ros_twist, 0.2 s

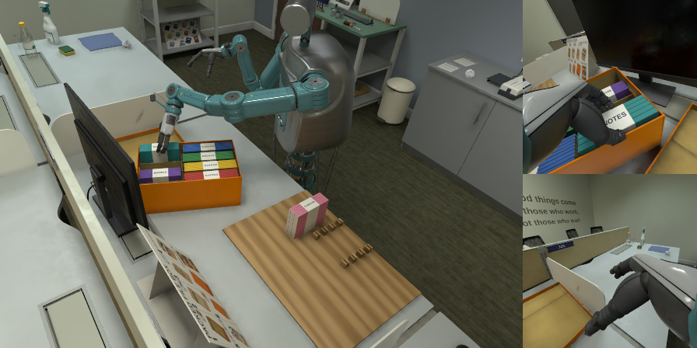R 496 -222 1062, 56 45 -70, 71 -69 12, 96, tips 15 -12 123, 21 106 124, 4 106 125. L 658 170 919, 38 6 -92, 9 -100 -2, 47, tips 15 -16 124, 21 -77 125, 4 -77 125. Base. Camera 469 1448 1862, -14 -75 -65, -99 12 7

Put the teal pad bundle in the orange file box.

right_twist: {linear: {x: 0.000, y: 0.000, z: 0.000}, angular: {x: 0.00, y: 0.00, z: 0.00}}
right_gripper: {position: 0.096}
right_thumb: {thumb_x: 0.000, thumb_y: 0.000, thumb_z: 0.000}
right_index: {index_x: 0.000, index_y: 0.000, index_z: 0.000}
right_middle: {middle_x: 0.000, middle_y: 0.000, middle_z: 0.000}
left_twist: {linear: {x: 0.000, y: 0.000, z: 0.000}, angular: {x: 0.00, y: 0.00, z: 0.00}}
left_gripper: {position: 0.049}
left_thumb: {thumb_x: 0.001, thumb_y: 0.007, thumb_z: 0.000}
left_index: {index_x: 0.000, index_y: -0.008, index_z: -0.001}
left_middle: {middle_x: -0.001, middle_y: -0.009, middle_z: 0.000}
cmd_vel: {linear: {x: 0.000, y: 0.000}, angular: {z: 0.00}}
